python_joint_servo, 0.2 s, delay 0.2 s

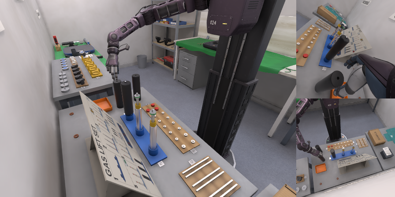R joints 67 53 -89 64 122 -48 -68, 543 -289 211, 0 0 -100, 52 86 0, 64, tips 13 1 104, 19 77 106, 5 78 106, -9 34 55, -18 33 50. Torso joints 827. Base. Camera 784 490 561, -42 -73 -54, -86 51 -2
arm.servo_j([1.165, 0.934, -1.555, 1.111, 2.131, -0.829, -1.194])
arm.gripper.move(0.064)
arm.move_thumb(0.013, 0.001, 0.104)
arm.move_index(0.019, 0.077, 0.106)
arm.move_middle(0.005, 0.078, 0.106)
arm.move_ring(-0.009, 0.034, 0.055)
arm.move_little(-0.018, 0.033, 0.050)
torso.move(0.827)
base.move(0.000, 0.000, 0.000)

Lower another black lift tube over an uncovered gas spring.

arm.servo_j([1.133, 0.909, -1.536, 1.069, 2.136, -0.821, -1.216])
arm.move_thumb(0.013, 0.000, 0.105)
arm.move_little(-0.018, 0.033, 0.049)
